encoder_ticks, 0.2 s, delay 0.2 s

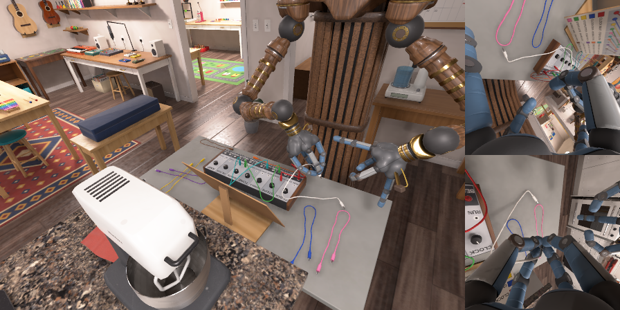R joints 34 42 -78 111 61 -81 19, 570 120 224, 0 58 -82, 71 58 41, 4, tips 0 -12 178, 11 0 178, 0 11 178, -14 0 179. L joints 85 53 -92 115 93 -82 -162, 535 250 241, 0 -68 -73, 98 -14 12, 44, tips 0 31 163, 146 0 158, 0 -32 163, -146 0 158. Torso joints 431. Base. Camera 1343 325 879, -62 -51 -59, -58 81 -9
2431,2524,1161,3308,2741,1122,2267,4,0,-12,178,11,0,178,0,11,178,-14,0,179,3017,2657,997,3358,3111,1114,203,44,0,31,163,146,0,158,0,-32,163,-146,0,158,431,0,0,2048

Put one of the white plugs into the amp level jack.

2429,2525,1161,3306,2741,1122,2267,0,-1,16,158,-26,1,148,-4,-26,148,27,-2,146,2977,2717,888,3464,2898,1110,176,44,0,31,162,146,0,158,0,-33,163,-146,0,158,431,0,0,2048
